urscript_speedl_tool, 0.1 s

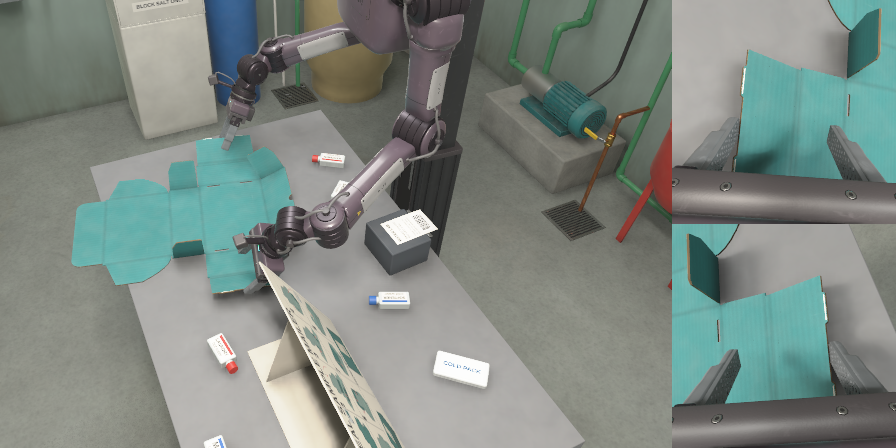R -272 1061 1392, -38 84 -38, -20 33 92, 87. L -163 1059 919, -51 84 18, -21 -32 92, 86. Base. Camera 1118, 2 70 71, 100 -3 0

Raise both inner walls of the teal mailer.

speedl(in_tool([0.027, -0.096, -0.059, 0.86, 0.20, 0.54]), a=5) # right
rq_move(57) # right
speedl(in_tool([0.028, 0.094, -0.057, -0.85, 0.23, -0.51]), a=5) # left
rq_move(58) # left
set_base([0.000, 0.000, 0.00])
